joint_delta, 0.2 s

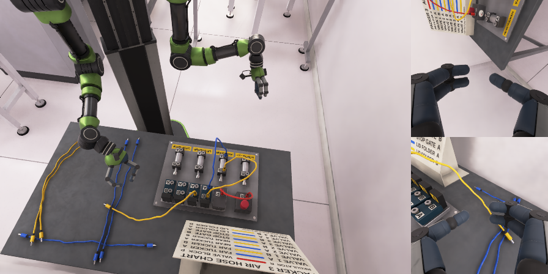R joints 13 -19 105 60 -61 19, 515 -205 157, 90 2 -44, 13 -97 21, 31, tips 0 -25 129, 12 23 131, -12 23 131. L joints 64 -9 120 20 -99 -74, 383 480 245, 87 -17 -47, -43 21 -88, 31, tips 0 24 129, 12 -24 130, -12 -24 130. Torso joints 780. Base. Camera 922 -51 1073, -46 22 -86, 39 92 2

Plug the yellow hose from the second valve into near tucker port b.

R538603466368285605501t500500500i500501500m500501500 L500500500500500500501t500500500i500500500m500500500 B500500500
